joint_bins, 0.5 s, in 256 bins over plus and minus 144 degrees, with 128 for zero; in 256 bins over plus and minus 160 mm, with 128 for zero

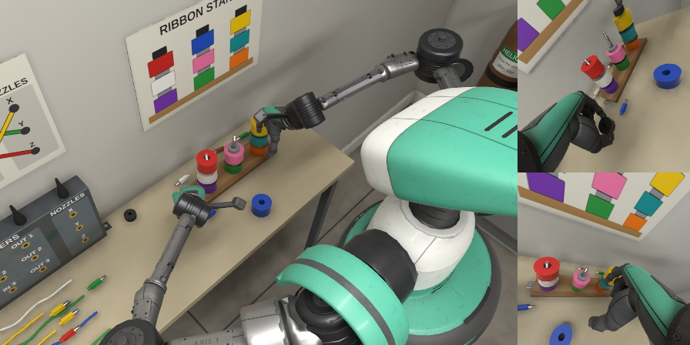R joints 95 49 -102 124 50 -81 111, 453 -117 198, 5 17 -98, 90 -44 -3, 48, tips 15 4 125, 15 90 125, 6 44 74, -10 40 66, -22 39 59. L joints 67 56 -88 114 49 -46 35, 450 115 86, -1 0 -100, -82 57 0, 16, tips 15 -25 124, 15 -68 125, 7 -45 64, -10 -41 58, -22 -41 52. Torso joints 363. Base. Camera -37 484 1081, 39 -46 -80, -71 -70 7

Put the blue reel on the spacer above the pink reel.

124 132 123 135 118 142 123 127 128 128 128 128 128 128 128 128 128 128 128 128 128 128 128 133 117 132 125 124 109 149 2 128 128 128 128 128 128 128 128 128 128 128 128 128 128 128 128 128 128 128
